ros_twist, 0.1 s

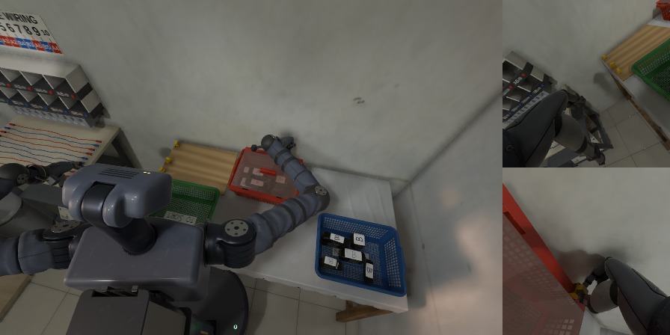R 609 -465 876, -10 -53 -84, 97 -25 4, 1, tips 15 35 124, 16 57 125, 7 45 62, -10 43 56, -22 42 51. L 360 411 992, 0 0 -100, -98 20 0, 96, tips 15 12 123, 21 -106 124, 4 -106 125, -13 -107 122, -28 -104 102. Base. Camera -150 -250 1780, 60 -2 -80, -1 -100 2

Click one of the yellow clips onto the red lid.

right_twist: {linear: {x: 0.010, y: -0.009, z: 0.006}, angular: {x: 0.00, y: 0.00, z: 0.00}}
right_gripper: {position: 0.000}
right_thumb: {thumb_x: 0.000, thumb_y: 0.000, thumb_z: 0.000}
right_index: {index_x: 0.000, index_y: 0.000, index_z: 0.000}
right_middle: {middle_x: 0.000, middle_y: 0.000, middle_z: 0.000}
right_ring: {ring_x: 0.001, ring_y: -0.001, ring_z: 0.016}
right_little: {little_x: 0.000, little_y: 0.000, little_z: 0.000}
left_twist: {linear: {x: 0.000, y: 0.000, z: 0.000}, angular: {x: 0.00, y: 0.00, z: 0.00}}
left_gripper: {position: 0.096}
left_thumb: {thumb_x: 0.000, thumb_y: 0.000, thumb_z: 0.000}
left_index: {index_x: 0.000, index_y: 0.000, index_z: 0.000}
left_middle: {middle_x: 0.000, middle_y: 0.000, middle_z: 0.000}
left_ring: {ring_x: 0.000, ring_y: 0.000, ring_z: 0.000}
left_little: {little_x: 0.000, little_y: 0.000, little_z: 0.000}
cmd_vel: {linear: {x: 0.000, y: 0.000}, angular: {z: 0.00}}
